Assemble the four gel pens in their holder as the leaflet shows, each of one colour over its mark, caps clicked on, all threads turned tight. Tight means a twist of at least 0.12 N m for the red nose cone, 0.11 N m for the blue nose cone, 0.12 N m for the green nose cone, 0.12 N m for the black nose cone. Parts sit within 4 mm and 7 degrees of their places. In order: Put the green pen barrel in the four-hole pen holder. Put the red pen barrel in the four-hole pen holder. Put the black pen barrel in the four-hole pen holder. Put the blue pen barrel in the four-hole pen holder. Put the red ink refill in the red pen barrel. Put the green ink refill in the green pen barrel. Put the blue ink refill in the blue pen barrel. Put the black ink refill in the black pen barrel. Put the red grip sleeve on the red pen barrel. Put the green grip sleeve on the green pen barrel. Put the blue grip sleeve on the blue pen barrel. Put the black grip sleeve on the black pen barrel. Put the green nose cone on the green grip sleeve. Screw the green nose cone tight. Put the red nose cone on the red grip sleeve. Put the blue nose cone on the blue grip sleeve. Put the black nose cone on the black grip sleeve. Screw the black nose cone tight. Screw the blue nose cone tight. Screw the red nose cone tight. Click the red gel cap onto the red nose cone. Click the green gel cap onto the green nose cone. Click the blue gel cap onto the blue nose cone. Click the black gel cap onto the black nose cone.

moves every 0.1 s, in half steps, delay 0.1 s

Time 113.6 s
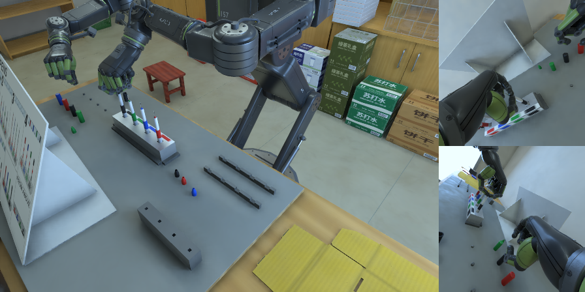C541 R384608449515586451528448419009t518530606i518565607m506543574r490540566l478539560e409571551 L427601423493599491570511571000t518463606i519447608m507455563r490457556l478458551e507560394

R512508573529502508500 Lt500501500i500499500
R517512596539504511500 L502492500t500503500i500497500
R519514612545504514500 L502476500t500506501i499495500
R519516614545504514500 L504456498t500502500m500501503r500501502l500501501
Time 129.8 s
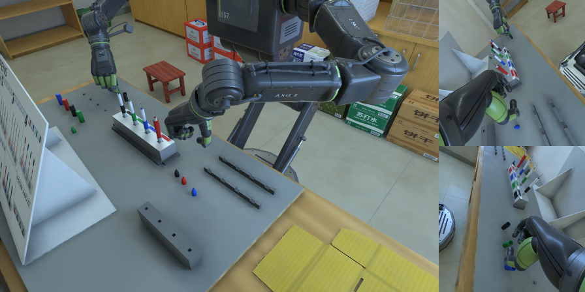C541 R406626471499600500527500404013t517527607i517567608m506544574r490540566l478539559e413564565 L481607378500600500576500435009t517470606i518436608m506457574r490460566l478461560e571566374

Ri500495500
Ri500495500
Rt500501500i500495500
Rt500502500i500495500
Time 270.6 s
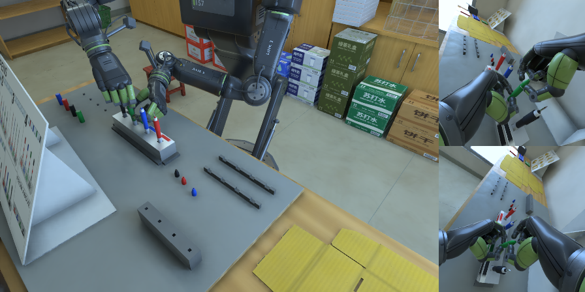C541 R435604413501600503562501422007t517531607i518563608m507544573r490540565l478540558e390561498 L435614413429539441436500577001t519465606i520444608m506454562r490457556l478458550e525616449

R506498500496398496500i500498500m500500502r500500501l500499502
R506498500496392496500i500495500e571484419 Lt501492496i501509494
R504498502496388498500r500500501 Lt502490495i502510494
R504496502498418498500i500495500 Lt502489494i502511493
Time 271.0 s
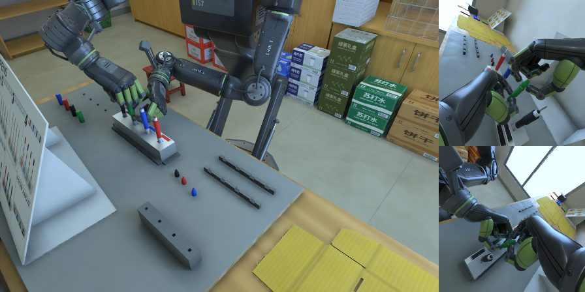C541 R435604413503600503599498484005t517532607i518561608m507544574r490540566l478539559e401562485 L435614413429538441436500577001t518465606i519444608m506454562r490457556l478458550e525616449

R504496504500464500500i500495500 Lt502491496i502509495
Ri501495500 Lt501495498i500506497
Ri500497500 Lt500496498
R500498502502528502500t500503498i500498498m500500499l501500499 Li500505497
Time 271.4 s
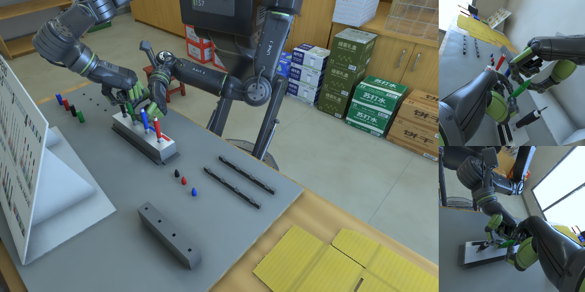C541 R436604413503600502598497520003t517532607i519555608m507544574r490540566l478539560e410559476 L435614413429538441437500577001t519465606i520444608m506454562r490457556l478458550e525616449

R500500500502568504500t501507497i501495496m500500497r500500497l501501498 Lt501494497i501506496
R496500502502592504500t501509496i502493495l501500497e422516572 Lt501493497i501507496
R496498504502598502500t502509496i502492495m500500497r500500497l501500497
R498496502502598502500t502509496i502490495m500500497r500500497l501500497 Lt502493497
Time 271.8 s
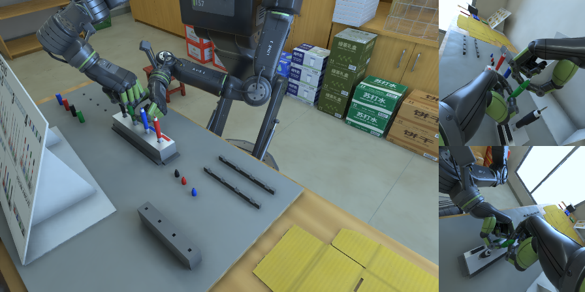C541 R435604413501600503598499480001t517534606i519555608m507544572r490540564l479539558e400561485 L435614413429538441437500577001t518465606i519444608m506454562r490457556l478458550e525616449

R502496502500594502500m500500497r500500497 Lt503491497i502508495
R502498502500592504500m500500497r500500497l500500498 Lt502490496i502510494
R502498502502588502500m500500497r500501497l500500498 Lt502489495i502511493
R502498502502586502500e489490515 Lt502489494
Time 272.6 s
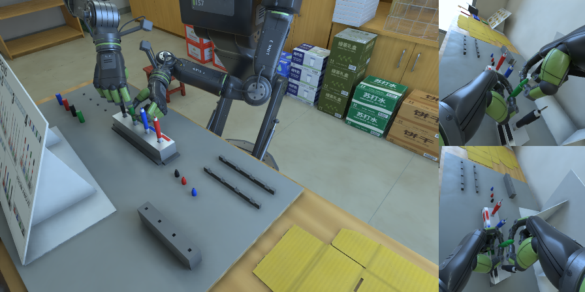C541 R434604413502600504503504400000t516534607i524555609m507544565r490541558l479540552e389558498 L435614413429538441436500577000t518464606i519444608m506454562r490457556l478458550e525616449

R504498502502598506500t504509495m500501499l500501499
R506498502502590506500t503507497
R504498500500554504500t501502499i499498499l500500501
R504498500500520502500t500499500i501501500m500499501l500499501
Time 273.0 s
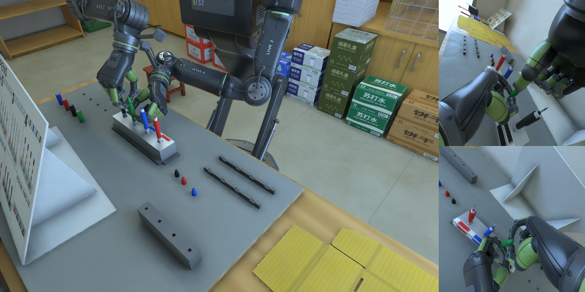C541 R434604414502600503439504421001t517534607i524555609m507545563r490542556l478541551e397559488 L435614412429538441436500577000t518464606i519443608m506454562r490457556l478458550e525616448

R502498500t500496500i501504500r500500501
Rt500494501i501506500
Rt501494501i498508500m500500505r500498503l501500502
Rt501499500i496505500m500500506r500499506l501499505 Lt502490495i502511493
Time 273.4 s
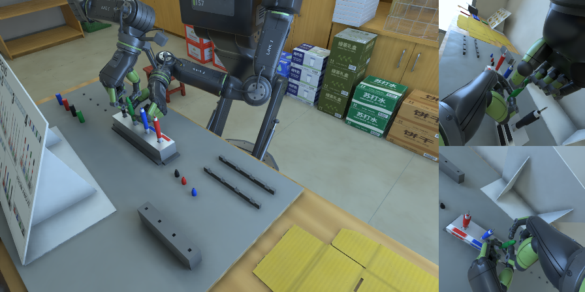C541 R435604413502600503433504426006t516530607i525559609m507544564r490542557l478540552e398559486 L435614413429538441437500577000t518464606i519444608m506454562r490457556l478458550e525616449

Rt501503499i495502499m500500506 Lt502492496i502510494
R502498502500488500500i496500499m499500505r500499503l500500503 Lt501496498i501506496
R502498500498448498500m499500504r500500502l500500502e472492530
R500498500498410496500i498499500m500500503r500500502l500500502
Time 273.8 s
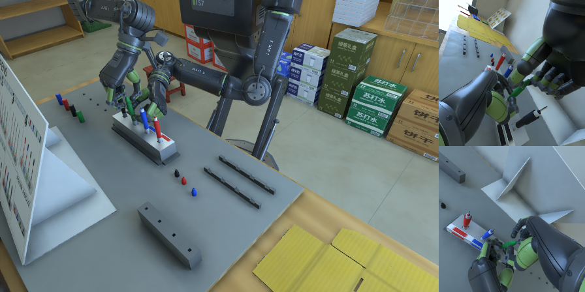C541 R435604413502600503435504424008t517530607i520563608m506543571r490540563l479539557e398559487 L435614413429538441436500577000t519465606i519444608m506454562r490457556l478458550e525616449

R498496502496398496500
R500498502496398496500r500500502l500500501e466490546
R502498498496406496500
R502496498496412496500
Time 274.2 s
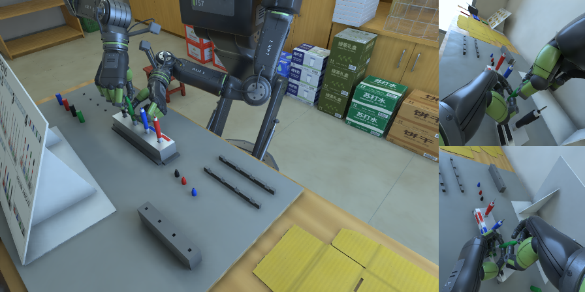C541 R435604413501600504498504400007t517531606i518563608m506543574r490540565l478539559e389557497 L435614413429538441436500577001t519465606i519444608m506454562r490457556l478458550e525616449

R502498498496416496500
R502496498496416496500
R504498500498416496500
R504498500498410496500
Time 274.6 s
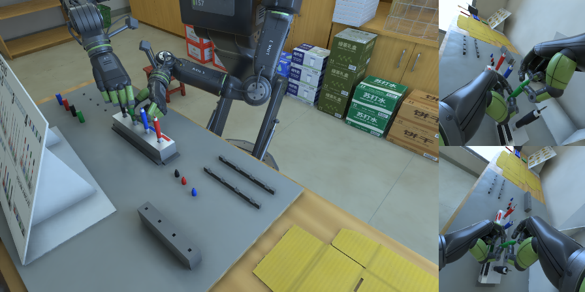C541 R435604413501600503558502418007t517531607i518563608m506543574r490540566l478539559e389559498 L435614413429538441436500577001t519465606i519444608m506454562r490457556l478458550e525616449

R504498500496402496500
R506498500496394496500i501495500
R506498502496390498500
R506498502498404498500i501495500
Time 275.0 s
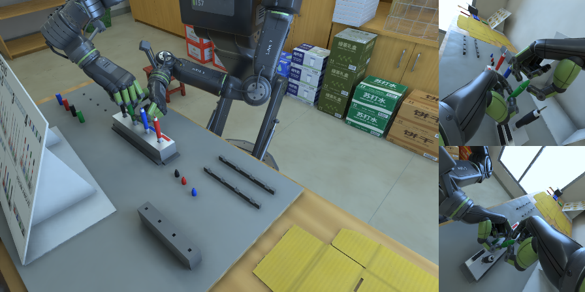C541 R435604413502600503597498476006t517531606i518561608m506543574r490540566l478539559e399562486 L435614413429538441436500577001t518465606i519444608m506454562r490457556l478458550e525616449

R504496502500446500500i500495500
Ri500495500
R498498504500498502500i500497500
R498498504500514502500t501503499i501497498r500500499
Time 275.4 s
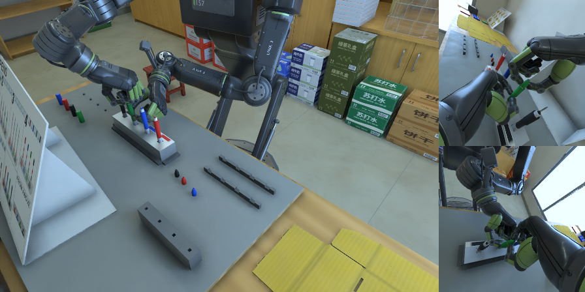C541 R436604413503600503598497520003t517531606i519555609m507543574r490540566l478539559e410559476 L435614413429538441437500577001t519465606i519444608m506454562r490457556l478458550e525616449

R498500502500552504500t501507497i501495496m500500497r500500497l501500498e447508542
R498500502502584504500t501509496i502492494
R498498504502596502500t501508496m500500497r500500497l501501497
R498498502502598502500m500500497r500500497
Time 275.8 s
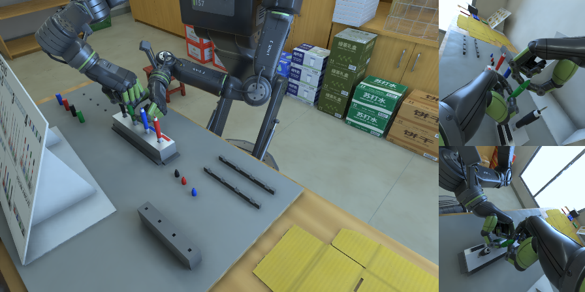C541 R435604413501600503599499487001t518534606i519555608m507543572r491540564l479539558e401560484 L435614413429538441437500577001t518465606i519444608m506454562r490457556l478458550e525616449

R500498502502596502500m500500497l500500498 Lt501494498i501507496
R502498502502594502500m500500497r500500497l500500498 Lt501492497i501508495
R502498502500588502500 Li501509495
R502498502500586504500m500500497r499500497l500501498 Lt502490496i502510494
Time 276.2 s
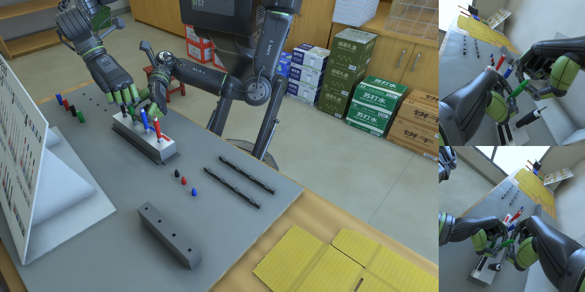C541 R435604413501600503573501432000t518534606i520555608m507543569r491540561l479540555e390560497 L435614413429538441436500577001t518465606i519444608m506454562r490457556l478458550e525616449

R502498502502586504500e496494506 Lt502489495i503511493
R502498502502588502500m500500497r500501498l500501498 Li503512492
R504500502502592504500
R504498502502594504500
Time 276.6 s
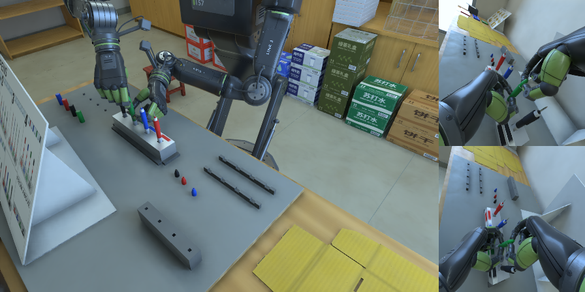C541 R434604413502600503510503401000t518534606i520556608m507543565r490540558l478541553e389559499 L435614413429538441436500577001t518465606i518444608m506454562r490457556l478458550e525616449

R504498500502596504500m500501499r499501499l500501499e538496447
R504498500502596506500
R504498502502570506500
R504498502502532504500m500501499r500502499
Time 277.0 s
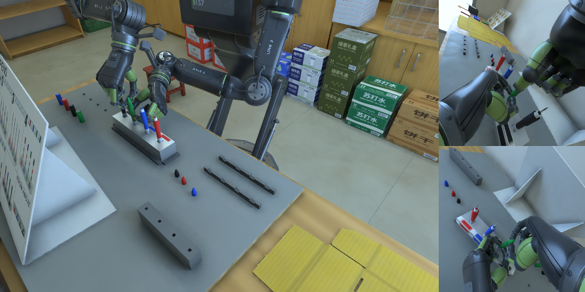C541 R434604413503600503444504417000t517534606i520556608m507544563r490541556l478542551e396558489 L435614412429538441436500577000t518464606i518443608m506454562r490457556l478458550e525616448

hold
hold
Rt502506497
Rt501503499i500496498
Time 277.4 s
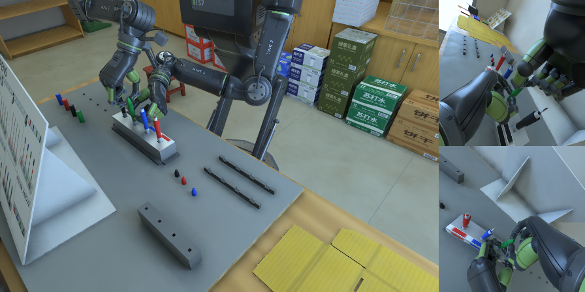C541 R435604414502600503433503426001t517535606i520556608m507545562r490543556l478542551e398559486 L435614412429538441436500577000t518464606i518443608m506454562r490457556l478458550e525616448

Rt500499500i500501500
Rt500497500i500503500
Rt500495501i500505500
hold
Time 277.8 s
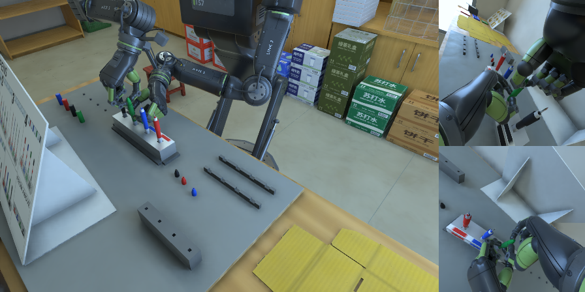C541 R435604414502600503433503426003t517533606i520557609m507545562r490543556l478542551e398558486 L435614412429538441436500577000t518464606i518443608m506454562r490457556l478458550e525616449

Rt500498500i500504500m500499501r500499501l500500501 Lt501491495i502511493
Rt500502499i499502499m500499505r500500503l501498503 Lt501490495i503512492
R502498502500498500500m500498507r500499504l501497504
R500498500500466498500i498501500m500498507r500498507l500499504 Lt501492496i502510494
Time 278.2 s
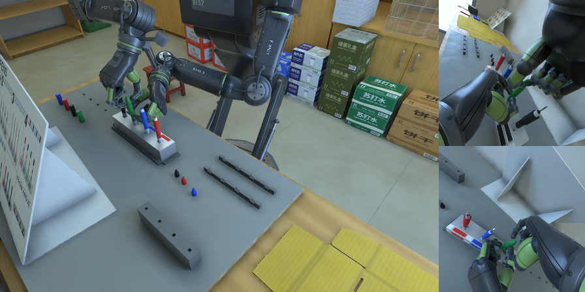C541 R435604413502600503433503426008t517530606i520562608m507544564r490542557l478542552e398558486 L435614413429538441436500577001t518465606i518444608m506454562r490457556l478458550e525616449

R500498500498422496500m500500506l500500503e456498551 Lt500496498i501507496
R498498502496400496500i499500500m500501504r500500503l500500503 Li501506496
R500498502496398496500r500500502e460492553
R502496500496402496500t500500501r500500502e471486540
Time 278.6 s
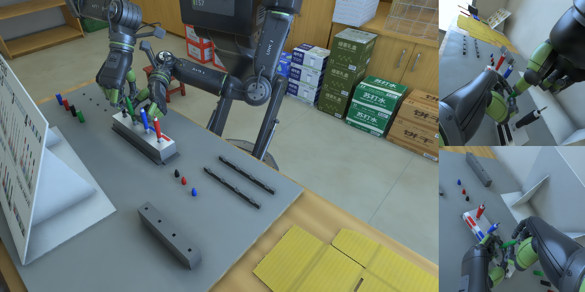C541 R435604413502600504473504404007t517531606i518563608m507543572r490541564l478540557e392558494 L435614413429538441436500577001t518465606i518444608m506454562r490457556l478458550e525616449

R502494498496410496500l501500501 Li502507496
R502496498496414496500 Li501506496
R502498498496416496500
R502498498496416496500l500499501
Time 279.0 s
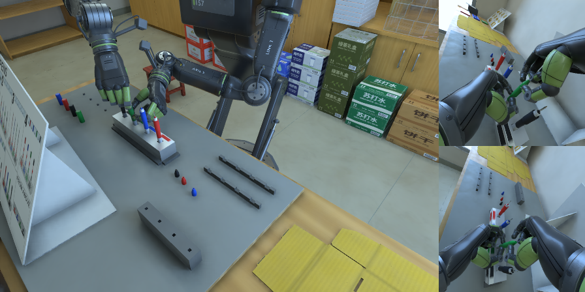C541 R435604413501600503539503408007t517531607i518563608m507544573r490541566l479540559e388557499 L435614413429539441436500577001t518465606i519444608m506454562r490457556l478458550e525616449

R504498498496414496500t500500499
R506496500496406496500
R506498500498396498500t500505500i500495500m500500501
R504498502498390498500t501500500
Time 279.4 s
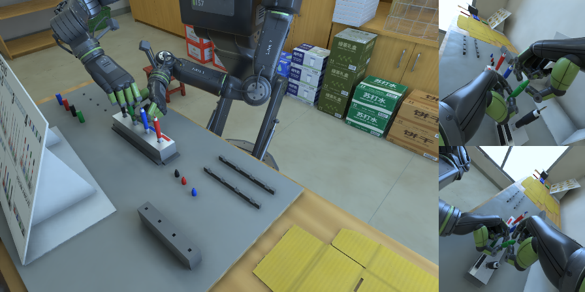C541 R435604413502600503587500450007t517531606i518563608m507544573r490541566l479539559e394561492 L435614413429538441436500577001t518465606i519444608m506454562r490457556l478458550e525616449

R506498502496392496500t500499500i500495500
R506496502498428498500i501495500
R502496502500472500500i501495500
R498498504500494502500i500497500
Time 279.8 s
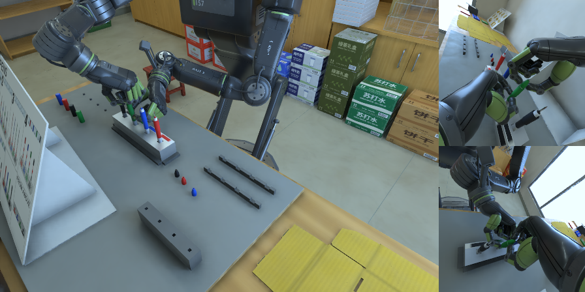C541 R436604413503600502598496517004t518531606i518557608m507544574r490541566l479539559e409559477 L435614413429538441436500577001t518465606i519444608m506454562r490457556l478458550e525616449

R498498504500504502500t500503499i500498498 Lt501495498i501507496
R498498502502536504500t501506497i501495496m500500497r500500497l501501498 Lt501496498i501506497
R498500500502572504500t501504498i501497497e433512557
R498498502502594504500m500500497r500500497l501500497
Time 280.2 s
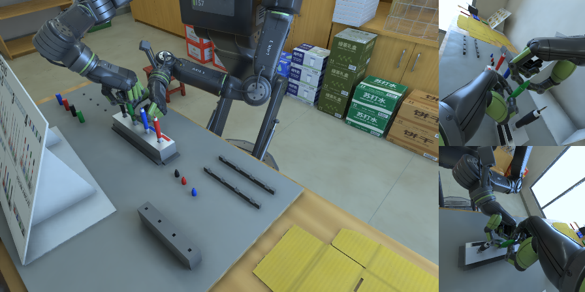C541 R436604413502600503599498510001t517533606i519555608m507544573r490541565l479539559e407560478 L435614413429538441436500577001t518465606i519444607m506454562r490457556l478458550e525616449

R498498504502598502500t501503499i501495498m500500497r500500497l500500498
R500498504502596502500t500504498i501494497m500500497l500500498
R500498502502594502500t500505498i501493496m500500497r500500497l500500498 Lt501494498i501507496
R502498502500592502500t501506497i501492495m500500497l501501498 Lt501495498i501506496
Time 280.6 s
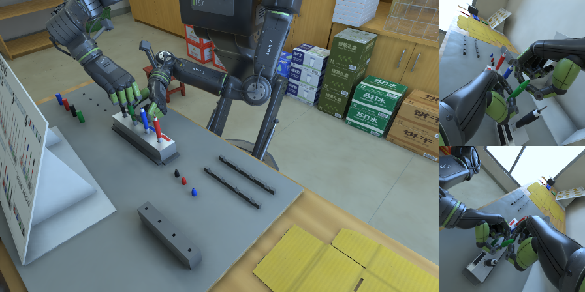C541 R435604413501600503588500452001t518534606i519556608m507544569r490541562l479539556e393561493 L435614413429538441436500577001t518465606i519444608m506454562r490457556l478458550e525616449

R502498502500586502500i502491495m500500497r500501497l501501498
R502498502502584502500m500500497l500501498e491490511
R502498502502588504500m500500497r500501498l500500498 Lt501494498i502508495
R502500502502590504500 Lt501492497i502510494
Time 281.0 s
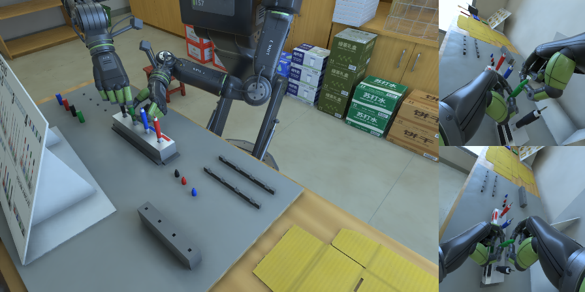C541 R434604413502600503533502406000t517534606i520556608m507544565r490541558l479541553e388558499 L435614413429538441436500577001t518465606i519444608m506454562r490457556l478458550e525616449

R504500502502592504500m500501498r499501498l500501499 Lt501491496i502511493
R504500502504596504500 Lt501490495i502512492
R504500500504598504500 Li503513492
R504498500502584504500t502504498i500495497
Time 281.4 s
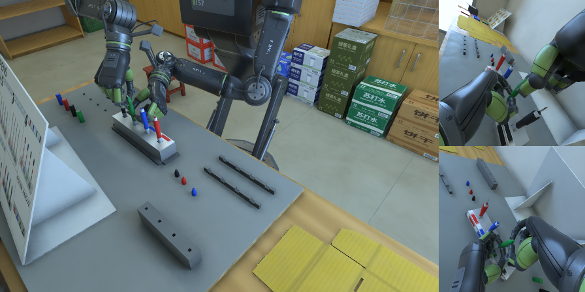C541 R434604413502600503466503406001t517534606i521556608m507545562r490542556l478541551e392558493 L435614413429539441436500577000t518464606i519443608m506454562r490457556l478458550e525616449

R504498502502548502500t500501500i500499500r501500500
Rt500498500i500502500l500499500
Rt500496500i500504500
Rt500495501i500504499
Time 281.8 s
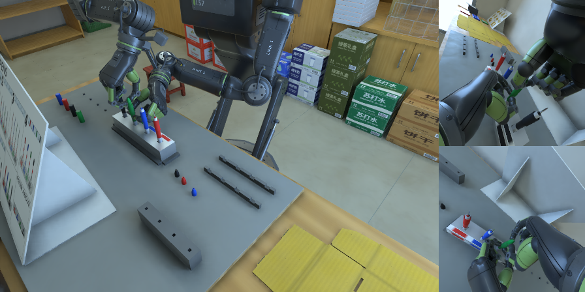C541 R435604413502600503433503426002t516534606i520556609m507545562r490542556l478541551e398559487 L435614412429538441436500577000t518464606i518443608m506454562r490457556l478458550e525616448

Rt500497500i500503500
Rt501499500i500504500m500499502r499499502l501500501 Lt502491496i503511492
Rt501502499i499503500m500499507r499499504l501499503
R502498500500482500500t501502500i498502500m500498507e489490509 Lt501495498i502508495
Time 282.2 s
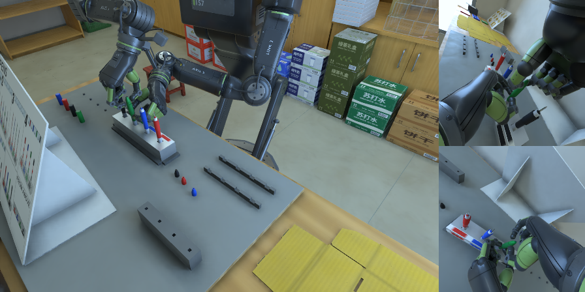C541 R435604413502600503433504426008t516529606i520561608m507545563r490542557l478541552e398559486 L435614413429538441437500577001t518465606i518444608m506454562r490457556l478458550e525616449

R502498500498440498500m500499507r500499506l500499506 Lt501496499i502506496
R500498500498406496500m499500505
R500500502496396496500r500500504e455498559
R500498500496400496500m500501501e466488546 Li500506496
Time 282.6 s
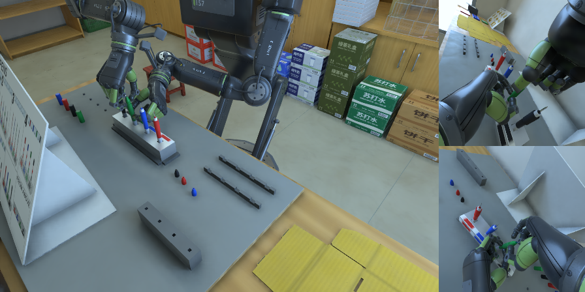C541 R435604413502600504465504406007t517531606i519563608m507543572r490540563l478539558e393558493 L435614413429539441437500577001t518465606i520444608m506454562r490457556l478458550e525616449

R500498500496408496500r500500501
R502496498496414496500
R502498498496416496500 Lt501494498i501507496
R502498498496416496500 Lt501494497
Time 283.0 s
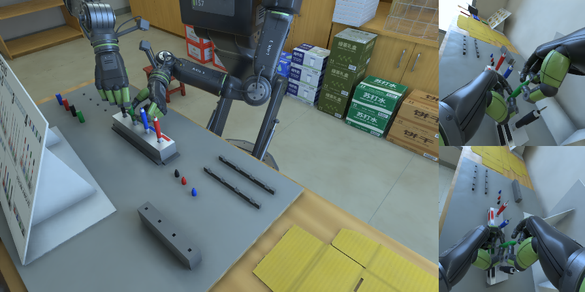C541 R435604413501600503533503406007t517531607i519563608m506544573r490540565l478539559e388557499 L435614413429538441436500577001t518465607i519444608m506454562r490457556l478458550e525616449

R504498500498414496500 Lt501492497i502509495
R504496500498408496500 Lt501491496i502510494
R506498500496400496500 Lt501490495i502511493
R506498500496392496500t500505500i500495500m500500502r500500501l501500501 Lt501491495
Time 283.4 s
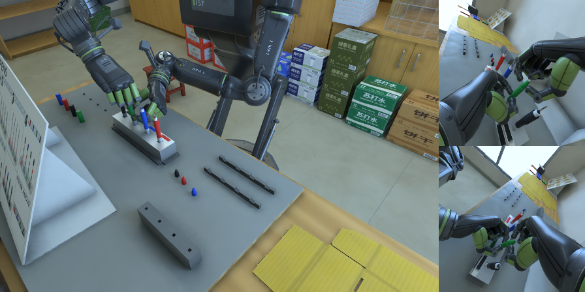C541 R435604413502600503583500444007t517531606i519563608m506544573r490540565l478539559e393561493 L435614413429538441436500577001t518465606i519444608m506454562r490457556l478458550e525616449

R506498502496388498500 Lt501492496i501509494
R506496502498412498500t500499500i500495500 Lt501496498i499506496
R504496502500456500500i500495500
R500498504500488502500t500499499i500498499 Lt501494498i501507496
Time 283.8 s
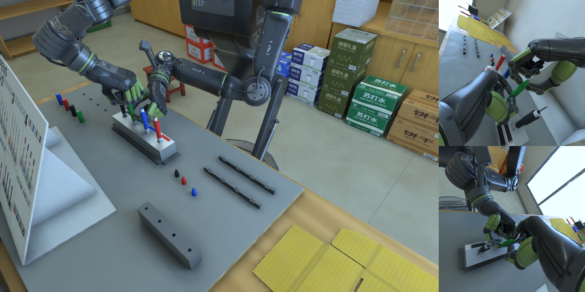C541 R436604413503600502600497509002t517534607i518559608m507544574r490540566l479539559e409559477 L435614413429538441436500577001t518465606i519444608m506454562r490457556l478458550e525616449

Rt501505498i501496497m500500498r500500498l500500499 Lt500495498i501505497
R498500504500522502500t501509496i501493495m500500497r500500497l500500497
R500500500502560504500t501506497i501495497m500500497e444510546
R498498500502586504500m500500497r500500497l501500497
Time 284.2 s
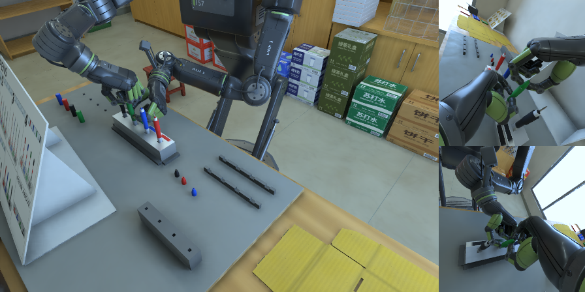C541 R436604413503600503598497518001t518534606i519556607m507544573r490540565l479539559e408560478 L435614413429538441436500577001t518465606i519444608m506454562r490457556l478458550e525616449

R498498502502596502500t501506498i501494497m500500497r500500497
R500498504502598502500t501507497i501493496m500500497l501501498
R500498502502596502500m500500497r500500497l500500498
R502498502500592502500t502509496i502491496m500500497l500500498 Lt501494498i501507496
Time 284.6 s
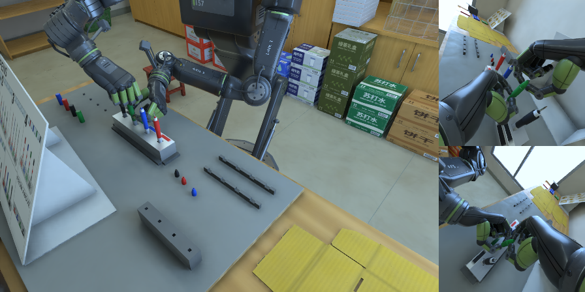C541 R435604413501600503587501450000t517535606i519556607m507544569r490540561l479540555e394562492 L435614413429538441436500577001t517465606i519444608m506454562r490457556l478458550e525616449

R502498502500588502500m500500497r500501497l500500498 Li502508496
R502498502502586502500 Lt502493497i502509495
R502500502502586502500m500500497r500501498l500501498 Lt502492496i502510494
R502500502502588504500 Lt502490495i502512492
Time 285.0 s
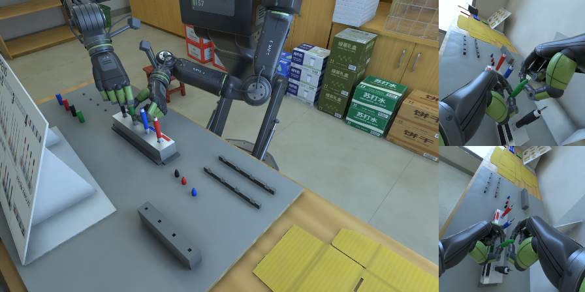C541 R434604413502600503538502407000t517535606i520556608m507544565r490541558l479540553e388558499 L435614413429539441436500577001t518465606i519444608m506454562r490457556l478458550e525616449

R504500502504590504500 Lt502489495
R504500500504596504500m500501499r499501499l500501499
R502500500502598504500
R502500502502594506500
